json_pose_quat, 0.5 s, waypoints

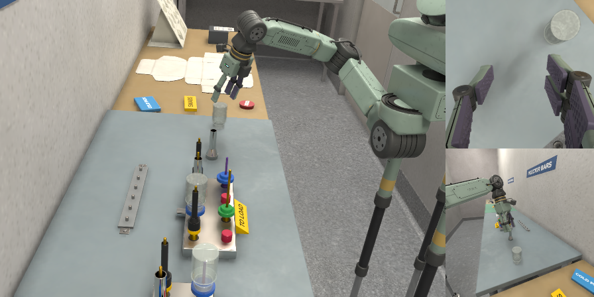R 626 -349 166, 19 -29 -94, -84 -54 0, 61. Base. Camera 1009 981 715, -25 -84 -47, -97 25 7
{"arm": {"position": [0.626, -0.349, 0.166], "rotation": [0.085, 0.863, -0.474, 0.154], "gripper": 0.061}, "base": [0.000, 0.000, 0.000]}

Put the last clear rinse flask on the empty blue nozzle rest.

{"arm": {"position": [0.606, -0.451, 0.139], "rotation": [0.103, 0.811, -0.557, 0.147]}}
